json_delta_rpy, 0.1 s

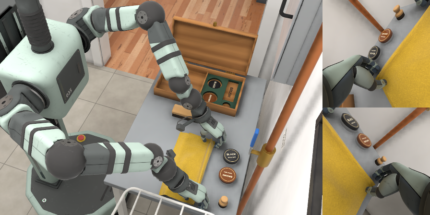R 614 -181 20, 0 -1 -100, 100 10 0, 30, tips 13 18 105, 17 61 106, 3 61 105, -11 61 102. L 612 44 20, -1 1 -100, -99 10 1, 30, tips 13 -18 104, 18 -61 105, 3 -61 105, -10 -61 102. Base. Camera 659 -640 1049, -20 59 -78, 94 33 1

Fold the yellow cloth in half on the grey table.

{"right": {"position": {"x": 1.0, "y": -0.6, "z": 1.1}}, "left": {"position": {"x": 0.1, "y": -0.9, "z": 1.3}}}
